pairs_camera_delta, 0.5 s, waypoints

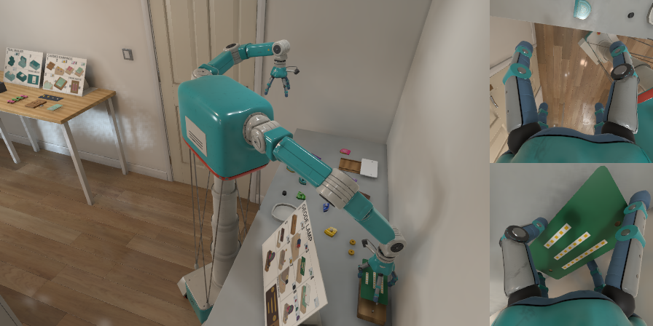R 473 424 1142, -2 83 56, 94 20 -26, 86, tips 0 -52 123, 91 0 113, 0 48 123, -87 0 116. L 170 -379 1637, -2 82 57, 54 49 -69, 126, tips 0 73 123, 73 0 123, 0 -73 123, -73 0 123. Base. Camera 1058, 2 -82 -57

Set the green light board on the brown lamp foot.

R: position x=+0 y=+6 z=+6 rotation rx=-0.4 ry=-0.4 rz=+0.5 grip=-15 thumb thumb_x=+0 thumb_y=+4 thumb_z=+0 index index_x=+0 index_y=+0 index_z=+0 middle middle_x=+0 middle_y=-6 middle_z=+0 ring ring_x=-3 ring_y=+0 ring_z=-3 | L: position x=+0 y=+0 z=+0 | base forward=+0 left=+0 turn_left=+0.0
